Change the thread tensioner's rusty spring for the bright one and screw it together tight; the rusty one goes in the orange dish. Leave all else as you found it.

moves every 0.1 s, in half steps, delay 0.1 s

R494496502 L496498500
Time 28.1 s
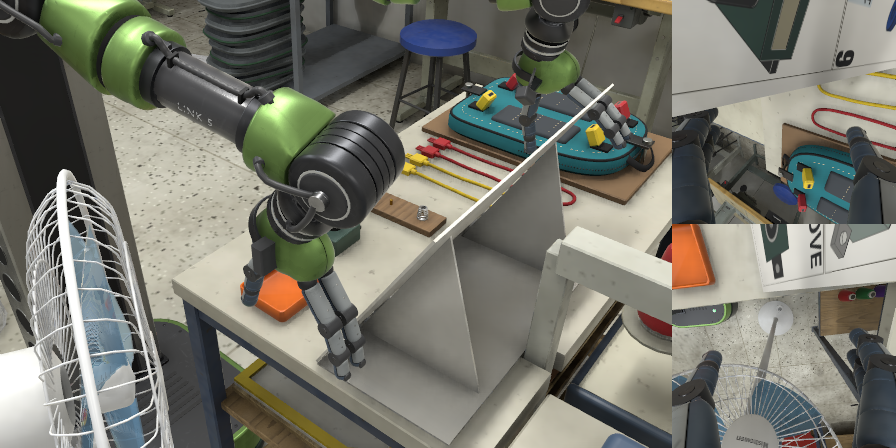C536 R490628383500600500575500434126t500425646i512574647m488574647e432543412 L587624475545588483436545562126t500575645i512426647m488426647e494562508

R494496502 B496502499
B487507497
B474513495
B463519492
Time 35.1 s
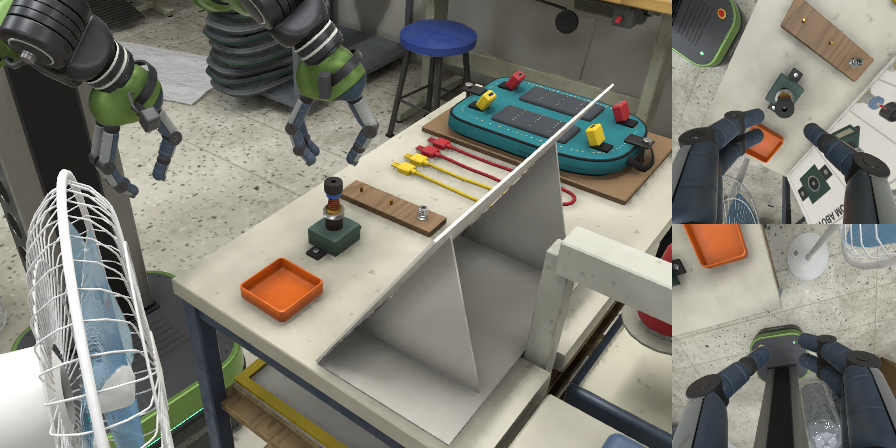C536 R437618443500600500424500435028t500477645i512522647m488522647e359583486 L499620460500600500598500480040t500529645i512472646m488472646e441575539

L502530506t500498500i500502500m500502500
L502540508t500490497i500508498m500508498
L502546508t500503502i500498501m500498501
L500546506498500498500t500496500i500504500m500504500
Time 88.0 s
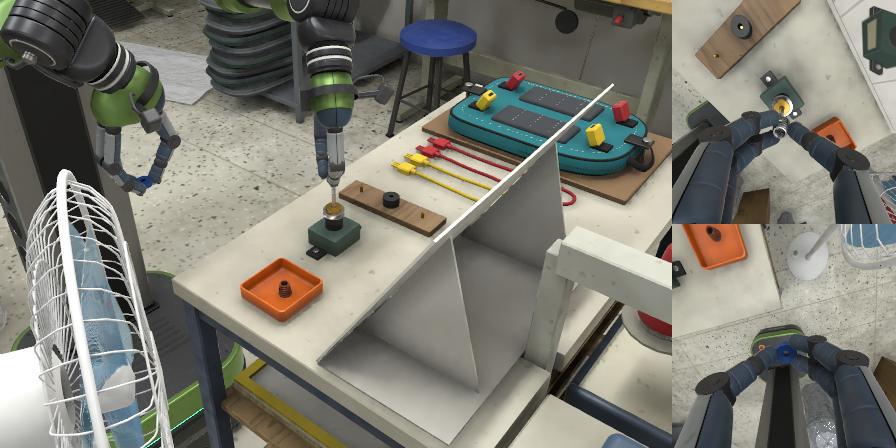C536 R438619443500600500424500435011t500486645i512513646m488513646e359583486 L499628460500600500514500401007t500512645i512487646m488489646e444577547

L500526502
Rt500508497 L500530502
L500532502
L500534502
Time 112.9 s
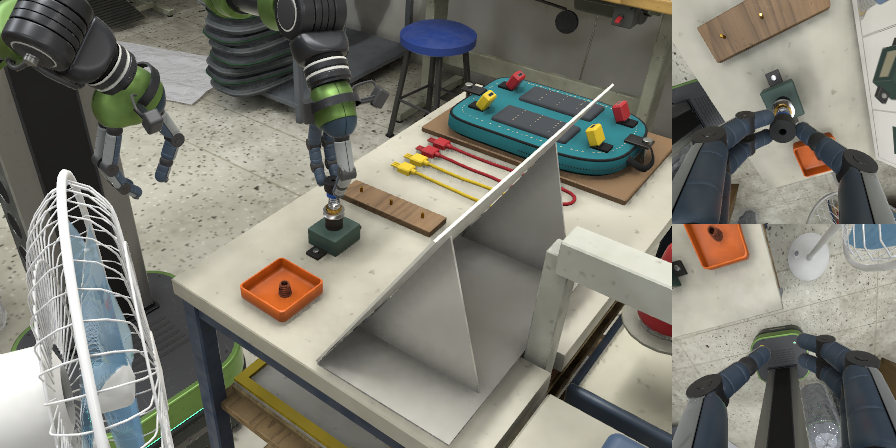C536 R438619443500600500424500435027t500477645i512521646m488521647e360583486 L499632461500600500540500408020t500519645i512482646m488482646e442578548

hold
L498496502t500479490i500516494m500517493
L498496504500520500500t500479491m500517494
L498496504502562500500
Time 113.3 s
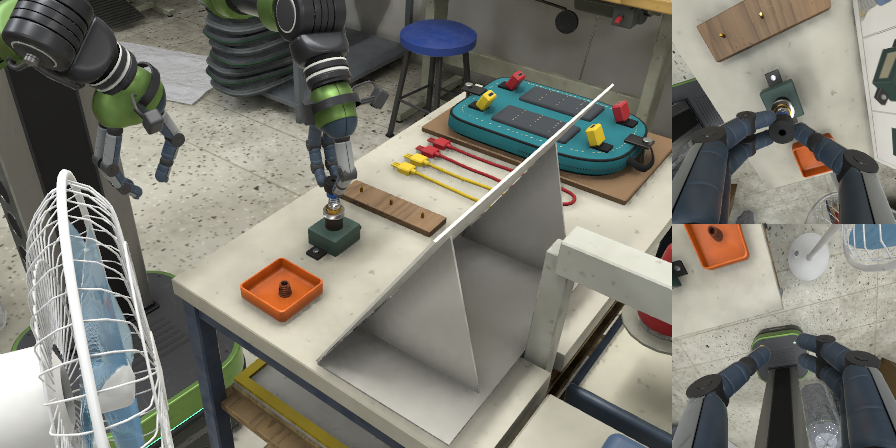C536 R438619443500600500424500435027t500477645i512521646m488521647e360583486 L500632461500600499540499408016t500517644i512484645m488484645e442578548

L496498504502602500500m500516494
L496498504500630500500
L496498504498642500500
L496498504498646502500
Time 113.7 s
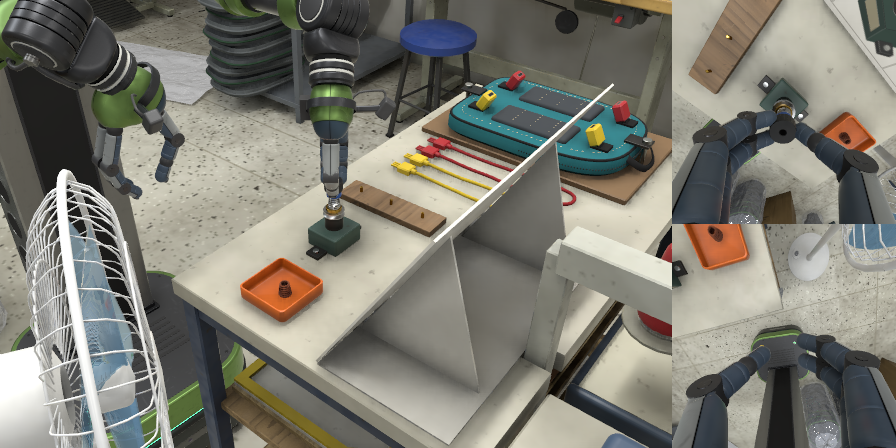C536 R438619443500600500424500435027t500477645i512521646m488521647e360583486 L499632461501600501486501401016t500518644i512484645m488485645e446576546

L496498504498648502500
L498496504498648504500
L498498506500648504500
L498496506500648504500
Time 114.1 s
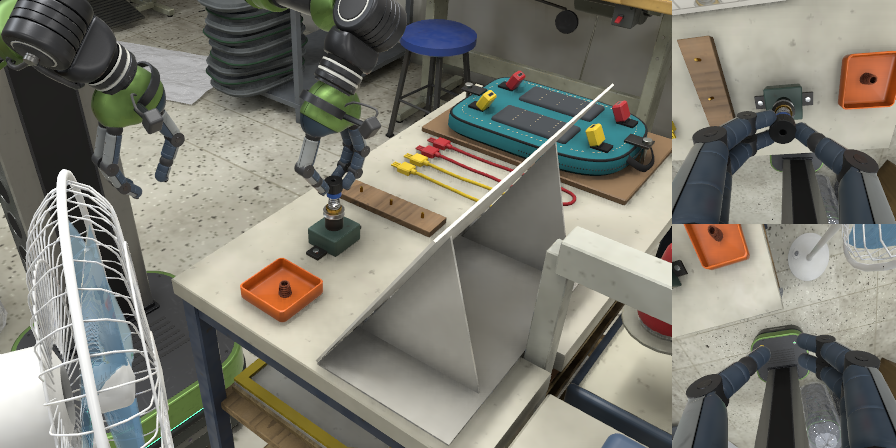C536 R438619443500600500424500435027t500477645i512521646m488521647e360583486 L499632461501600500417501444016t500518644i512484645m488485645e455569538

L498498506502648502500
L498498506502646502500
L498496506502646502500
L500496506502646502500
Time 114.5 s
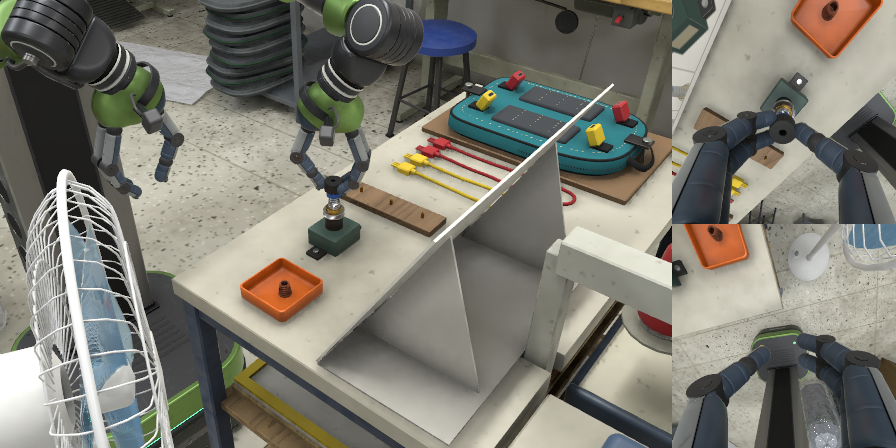C536 R438619443500600500424500435027t500477645i512521646m488521647e360583486 L499632461501600500401501514016t500518644i512484645m488485645e463556525

L500496506502648502500
L500496506502648500500
L500498506502648500500
L500498506502648500500
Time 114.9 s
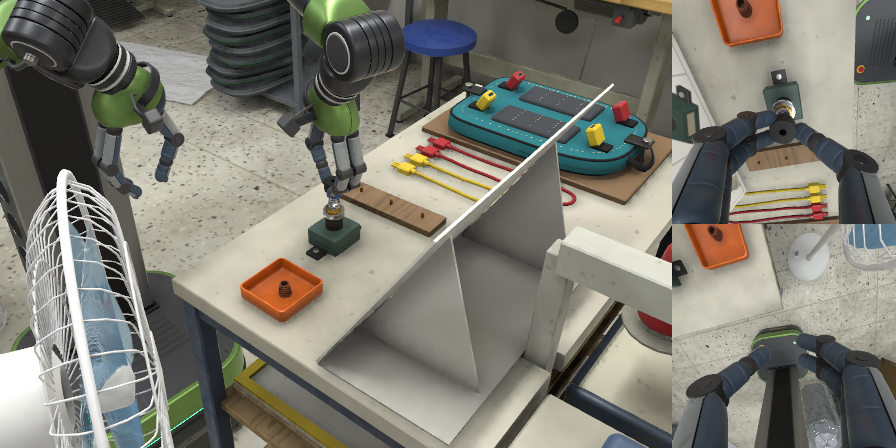C536 R438619443500600500424500435027t500477645i512521646m488521647e360583486 L499632461500600499453501588016t500518644i512484645m488485645e464546515

L500498504502648498500
L500498504502648498500
L500498504502648496500
L500498504502648498500
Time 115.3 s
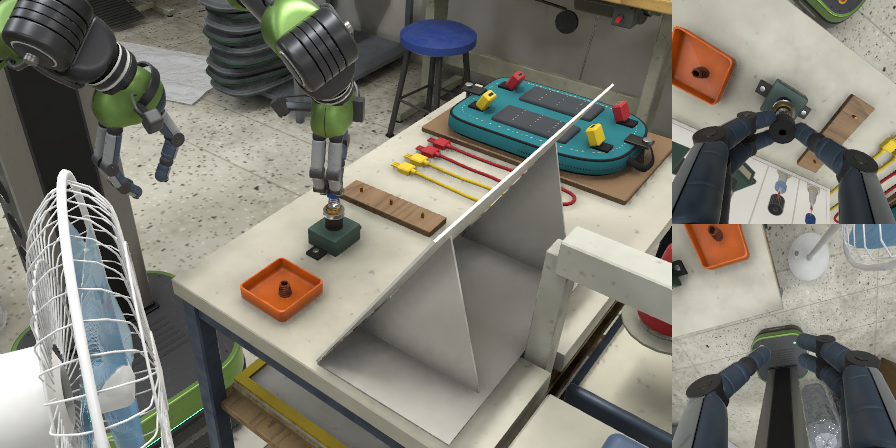C536 R438619443500600500424500435027t500477645i512521646m488521647e360583486 L500632461499600499534501594016t500517644i512484645m488484645e454556518

L500498502502648496500
L500498502502648496500
L498498502500648496500
L498498502500648498500
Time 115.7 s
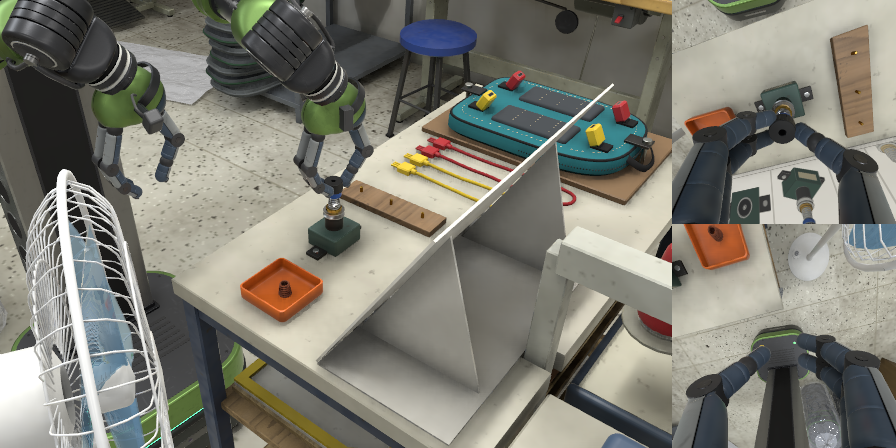C536 R438619443500600500424500435027t500477645i512521646m488521647e360583486 L500632461499600500593500537016t500517644i512484645m488484645e445568530

L498498502498646498500
L498498502498646498500
L498498502496632498500t500487495i500510497m500510497
L498498502496598496500t500498499i500502499m500502499
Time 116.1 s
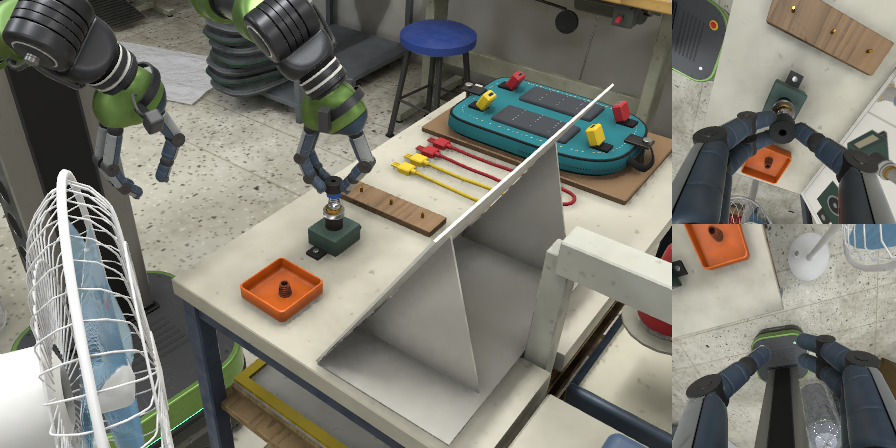C536 R438619443500600500424500435027t500477645i512521646m488521647e360583486 L500632461499600501590501456016t500518644i512484645m488484645e441576542

L498498502496556496500t500501500i500499500m500499500
L500498502498518498500t500502500i500498500m500498500
L500498502500480500500t500503500i500496500m500496500
L500498502500432502500t500503500i500496500m500496500
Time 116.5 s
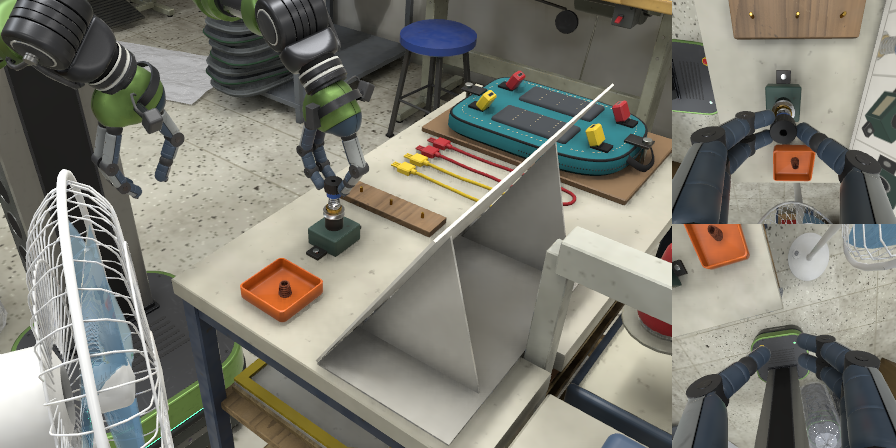C536 R438619443500600500424500435027t500477645i512521646m488521647e360583486 L500632461501600500571499430020t500520644i512482645m488483646e440578547

L500498502500392500500
L500498502500368498500i500498500m500497500
L500498502500358498500t500502500i500498500m500497500
L500496502500356498500t500502501i500497501m500497501
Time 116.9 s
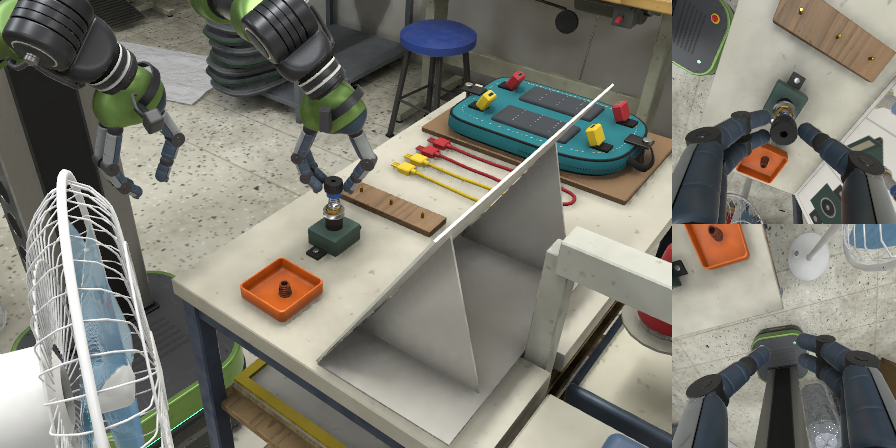C536 R438619443500600500424500435027t500477645i512521646m488521647e360583486 L500632461499600500598501482028t500523644i512478646m488478646e441576542

L502496502500356498500t500502501
L502496502502356498500m500498501
L500496504502356498500m500499500
L498496504504356500500t500501500i500499500
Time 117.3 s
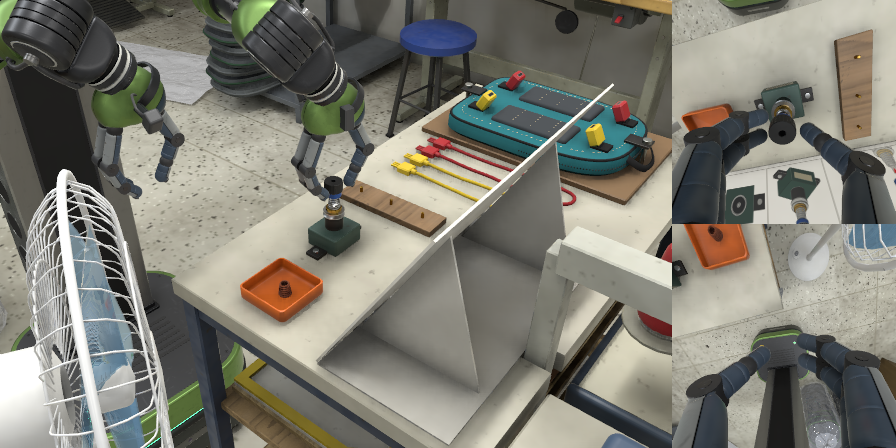C536 R438619443500600500424500435027t500477645i512521646m488521647e360583486 L500633461500600499580501560032t500525645i512476646m488476647e445568530

L498496506504356500500
L498494506502356500500
L498494506502354500500
L496494506502354502500
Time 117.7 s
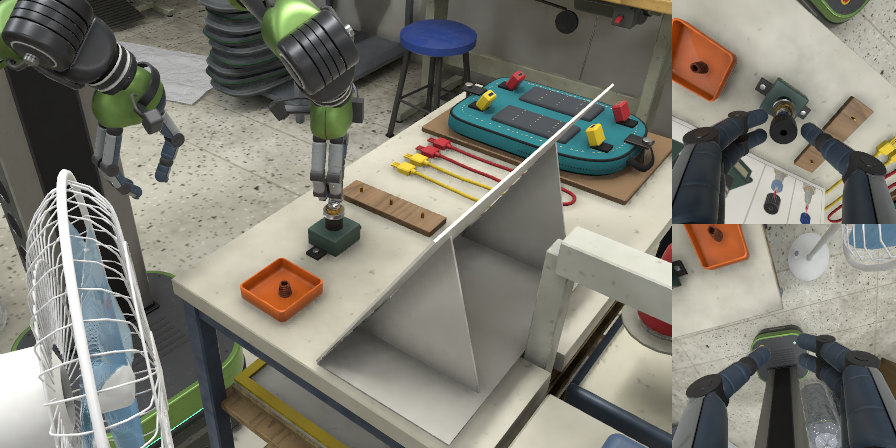C536 R438619443500600500424500435027t500477645i512521646m488521647e360583486 L500633461501600500510500600034t500526645i512475646m488475647e454555517

L496494506500354502500
L494496506500356502500
L494496506498356502500
L496496504498356504500
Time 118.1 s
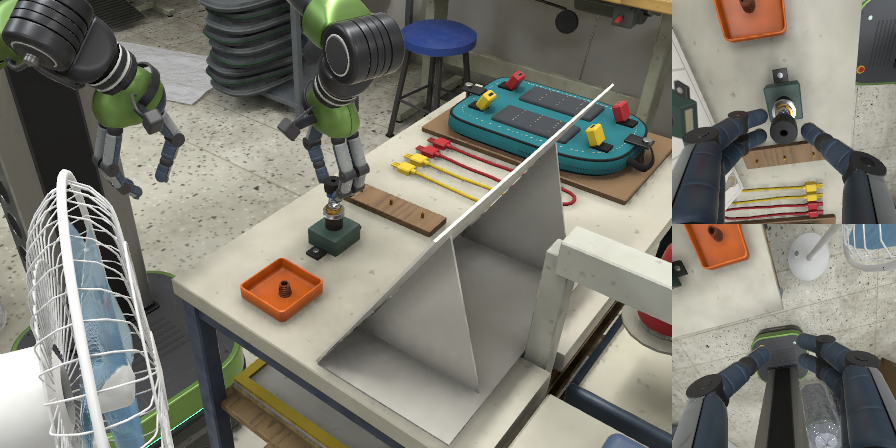C536 R438619443500600500424500435027t500477645i512521646m488521647e360583486 L499633461502600501433500574034t500526645i512475646m488475647e464545514

L496496504498356504500
L496496502496356502500
L496498502496354502500
L496498500496354502500
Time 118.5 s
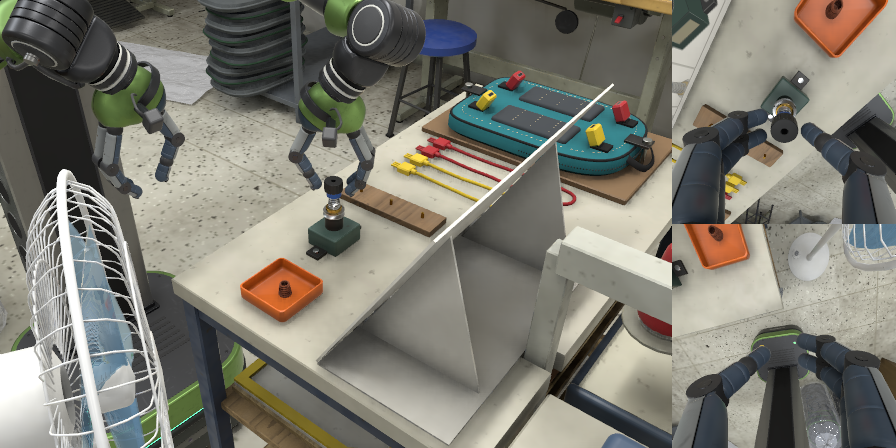C536 R438619443500600500424500435027t500477645i512521646m488521647e360583486 L500632461501600502401501512034t500526645i512475646m488475647e464556524

L496498500496354502500
L496496500496356500500
L496496500496356500500
L498496500496356500500
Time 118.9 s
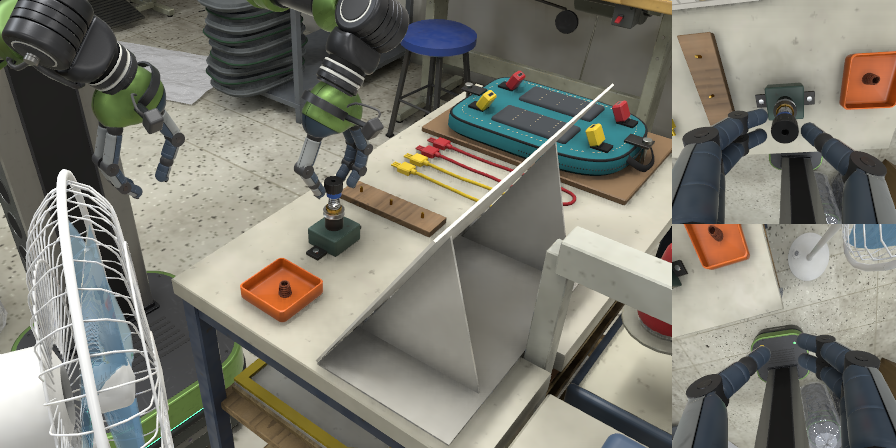C536 R438619443500600500424500435027t500477645i512521646m488521647e360583486 L499632461500600502432501427034t500526645i512475646m488475647e456569537

L498498498496356498500
L500498498496356498500
L500498496496370498500t500494500i500506500m500506500
L500496498496404498500t500488500i500512500m500512500
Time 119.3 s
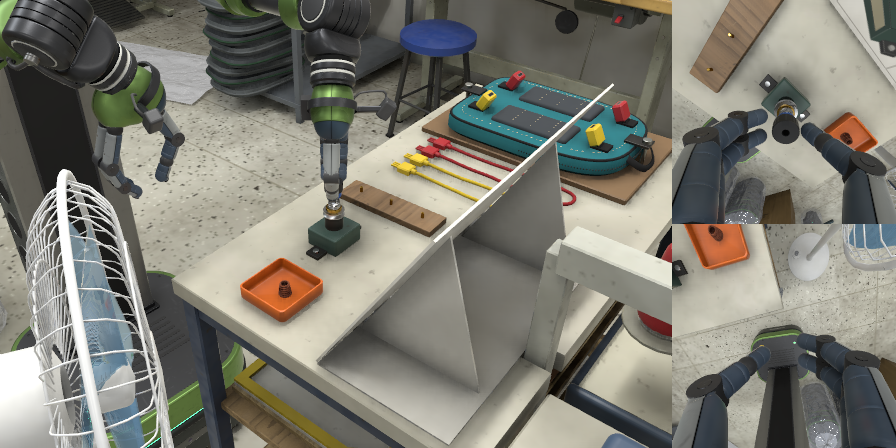C536 R438619443500600500424500435027t500477645i512521646m488521647e360583486 L499632461499600501507501400034t500526645i512475646m488475646e446576546

L500496498496444496500t500493500i500505500m500505500
L500498500498474496500t500493497i500505498m500505498
Lt500485493i500510496m500510496
Lt500478489i500517493m500517493
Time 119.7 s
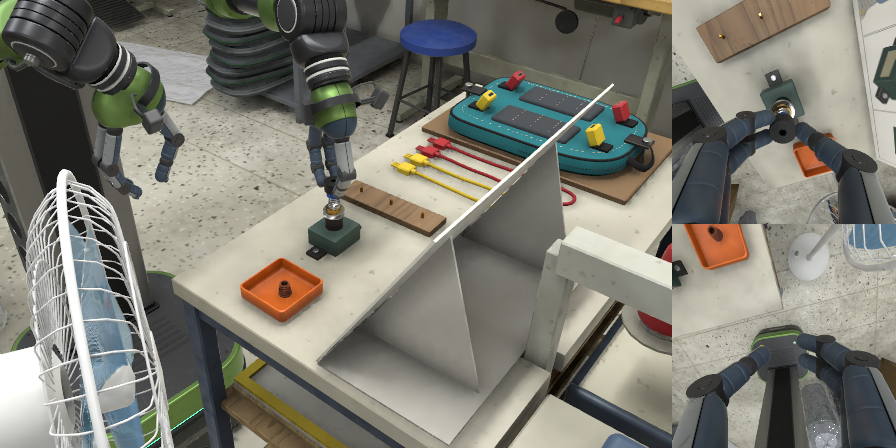C536 R438619443500600500424500435027t500477645i512521646m488521647e360583486 L500632461500600500540500408019t500519645i512483646m488483646e442578548

hold
L498496502500500500500t500478490i500517493m500518493
L498496502500502500500
L498496504500536500500
L498496504500578500500i500517493
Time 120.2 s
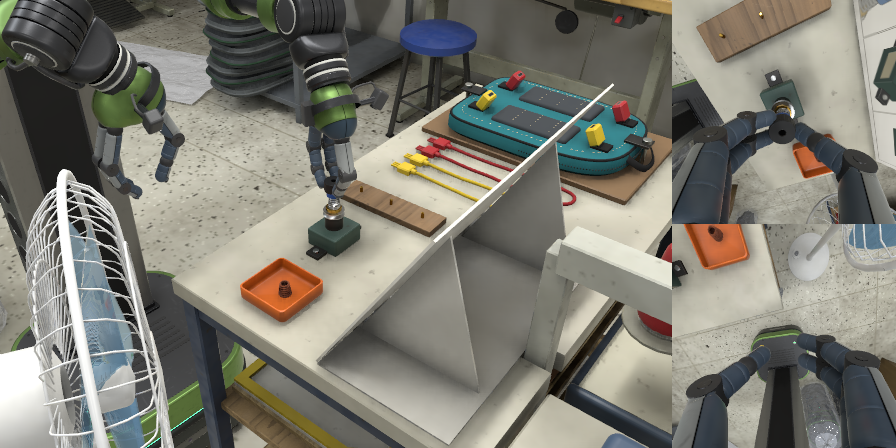C536 R438619443500600500424500435027t500477645i512521646m488521647e360583486 L500632461500600500539500408016t500517644i512484645m488484646e442578548

L496496504500616500500
L496496504500636500500
L496496504498644502500
L496496504498648502500
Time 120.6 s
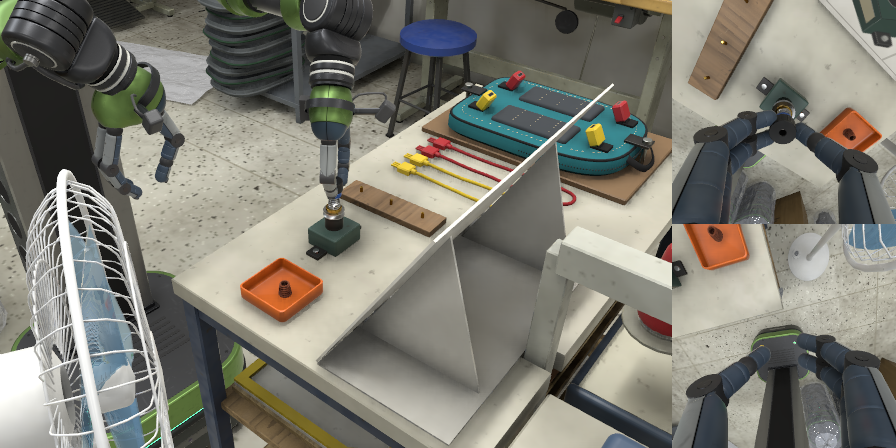C536 R438619443500600500424500435027t500477645i512521646m488521647e360583486 L499632461501600501478501402016t500518644i512484645m488484646e447576546

L496496504498648504500
L498496506500648504500
L498496506500648504500
L498496506500648502500
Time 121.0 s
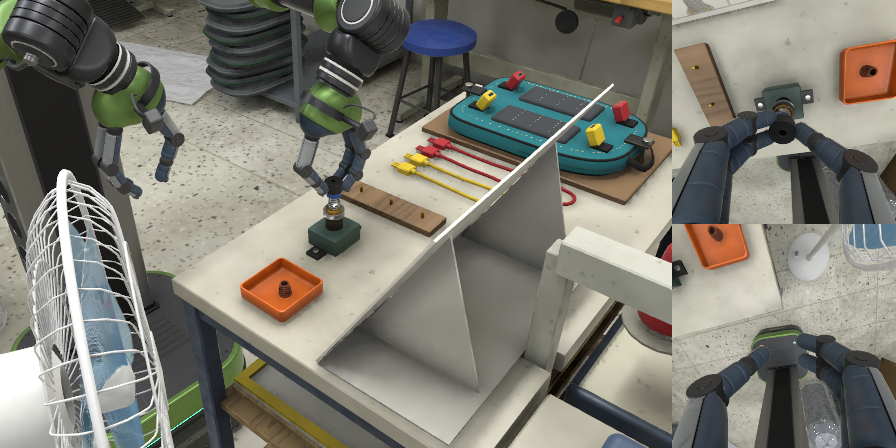C536 R438619443500600500424500435027t500477645i512521646m488521647e360583486 L499633461501600500413501451016t500518644i512484645m488484646e456568536

L498496506500648502500
L498494506502646502500
L500496506502646502500
L500496506504646502500
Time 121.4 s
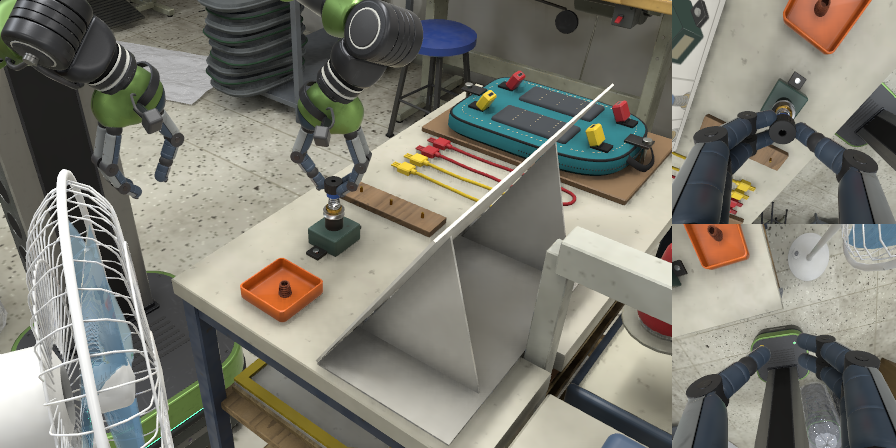C536 R438619443500600500424500435027t500477645i512521646m488521647e360583486 L499633461501600499405501532016t500518644i512484645m488484646e463555524

L500494506504648502500
L500494506504648500500
L500496506502648500500
L500496506502648500500
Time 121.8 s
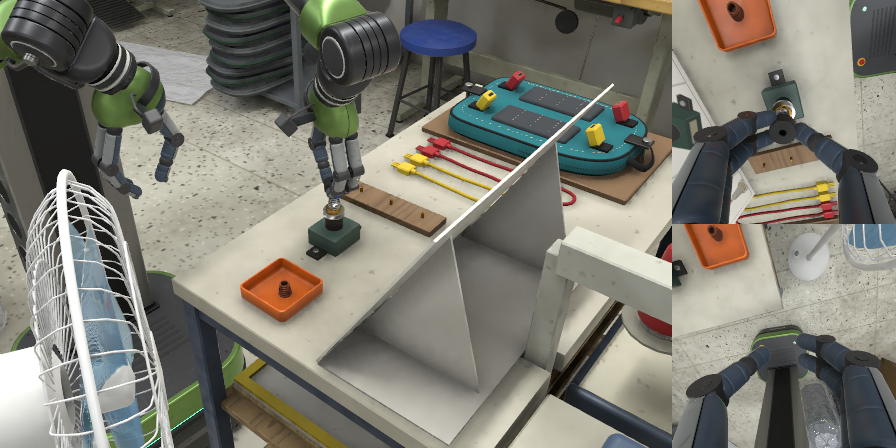C536 R438619443500600500424500435027t500477645i512521646m488521647e360583486 L499633461500600500461500592016t500518644i512484645m488485646e463545513

L500496504502648498500
L500496504502648498500
L500496504502646496500
L500496504502646496500
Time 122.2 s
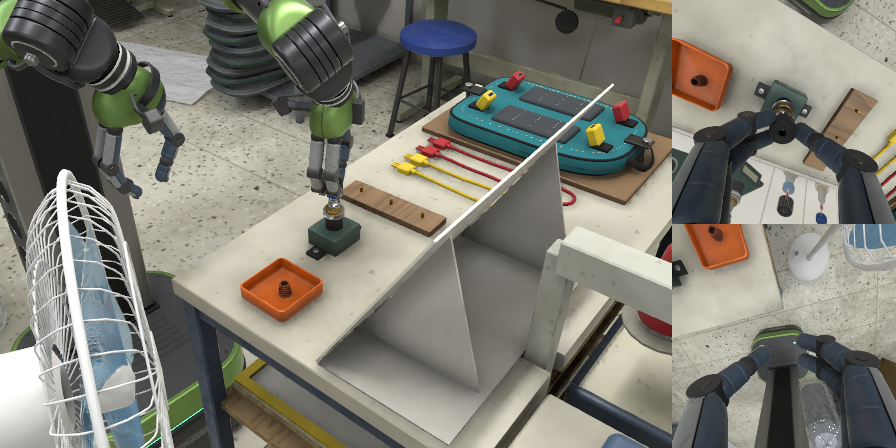C536 R438619443500600500424500435027t500477645i512521646m488521647e360583486 L500633461499600499533501594016t500517644i512484645m488484646e453557519

L500496502500646498500
L500496502500646498500
L498496502500646498500
L498496502500646498500
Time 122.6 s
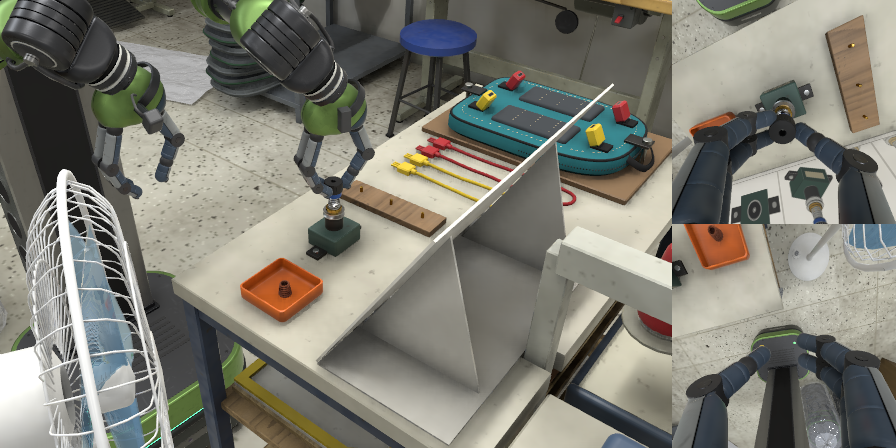C536 R438619443500600500424500435027t500477645i512521646m488521647e360583486 L500633461499600500592501538016t500517644i512484645m488484646e444570531

L498496502500646498500
L498496502498644498500t500480492i500515494m500516494
L498496502496618498500t500491497i500507498m500507498
L498496502496578498500t500501500i500499500m500499500
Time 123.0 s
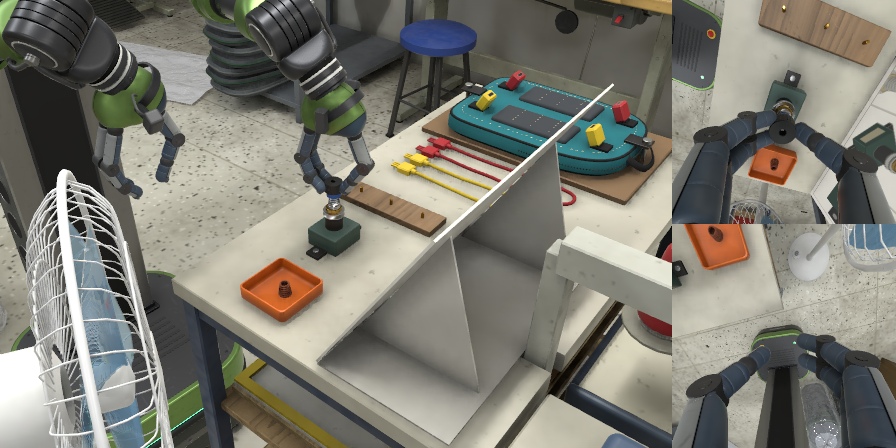C536 R438619443500600500424500435027t500477645i512521646m488521647e360583486 L500633461500600501586501448016t500518644i512484645m488484646e441576543

L500496502496536498500t500502500i500498500m500498500
L500498502498504500500t500502500i500497500m500497500
L498498504500460502500t500503500i500497500m500497500
L498500504500414502500t500505500i500495500m500494500
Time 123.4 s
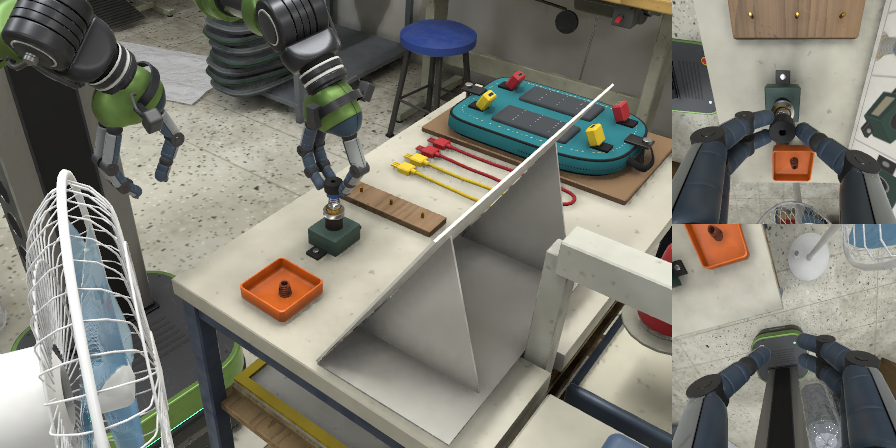C536 R438619443500600500424500435027t500477645i512521646m488521647e360583486 L500632461501600500573499431022t500521645i512481646m488481646e440578547

L498500504500380500500t500505500i500495500
L500500502500362498500
L502496500500356498500
L502496502502354498500
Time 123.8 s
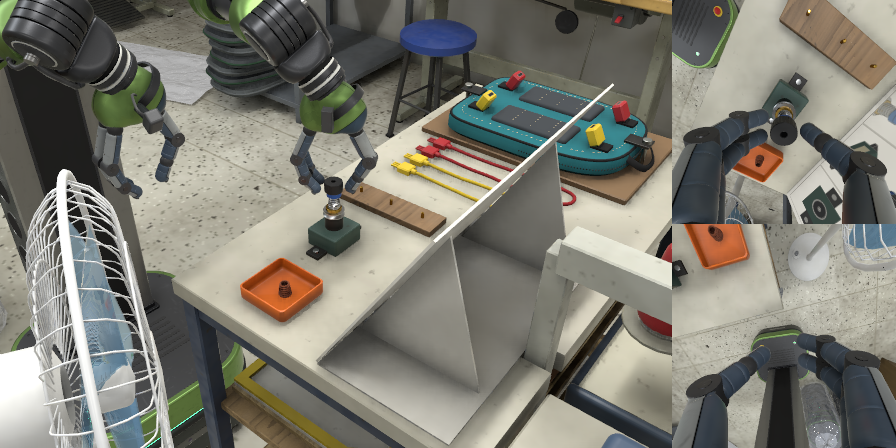C536 R438619443500600500424500435027t500477645i512521646m488521647e360583486 L499633461499600500598501480032t500525645i512476646m488476646e441576541

L502496504502356498500t500500501
L500496504502356498500
L498496504502356500500
L498496506502356500500
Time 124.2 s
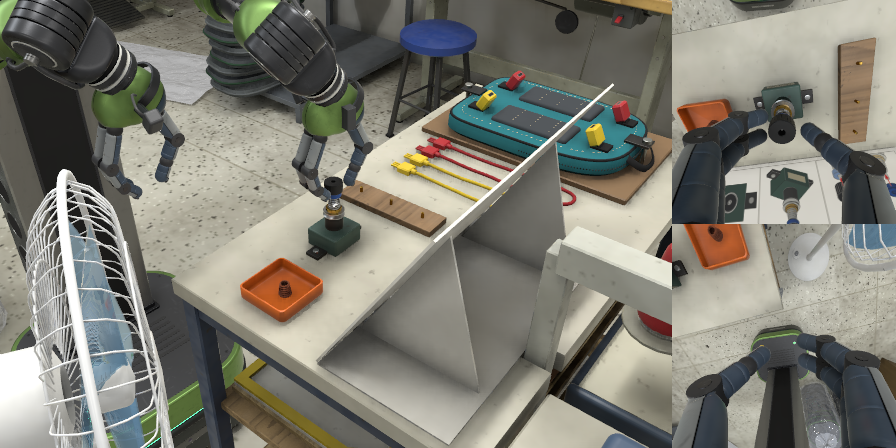C536 R438619443500600500424500435027t500477645i512521646m488521647e360583486 L500633461500600499575500567033t500526646i512476646m488475646e446567528

L496496506504356502500
L496496506504356502500
L496494506502354502500
L496494508502354502500
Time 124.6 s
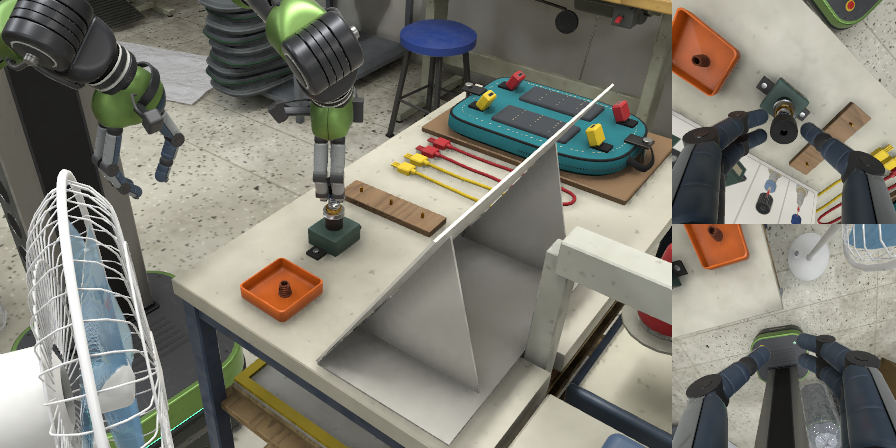C536 R438619443500600500424500435027t500477645i512521646m488521647e360583486 L500633461501600500502500600033t500526646i512476646m488475646e456553516

L496494508500354502500
L496494508500356502500
L494496506500356502500
L494496504498356502500
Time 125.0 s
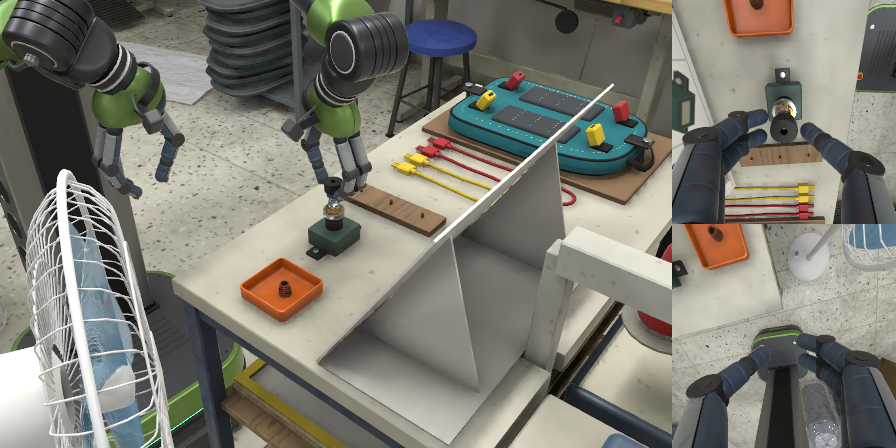C536 R438619443500600500424500435027t500477645i512521646m488521647e360583486 L500632461502600501427501569033t500526646i512476646m488475646e464546515

L496498502498356504500
L496498502496356504500
L496498500496354502500
L496498502496354502500
